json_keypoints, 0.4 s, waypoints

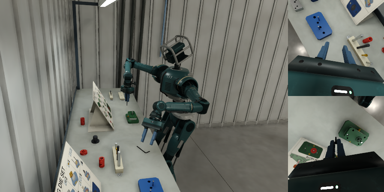R 427 -89 140, 0 0 -100, -55 84 0, 9. L 541 612 180, 48 41 -77, 63 -78 -2, 44. Base. Camera 968 1523 817, -37 -86 -35, -92 38 6
{"right": {"points": [426.6, -89.9, 259.8, 434.5, -101.3, 139.8, 418.8, -77.3, 139.9]}, "left": {"points": [482.4, 562.9, 272.5, 560.7, 587.5, 179.4, 520.4, 637.2, 180.5]}, "base": [0.0, 0.0, 0.000]}

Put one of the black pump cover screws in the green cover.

{"right": {"points": [422.5, -35.0, 241.3, 429.3, -41.0, 121.2, 415.2, -26.9, 121.4]}, "left": {"points": [482.3, 563.5, 271.9, 560.7, 587.9, 178.7, 520.4, 637.6, 179.8]}, "base": [0.1, 0.0, 0.000]}
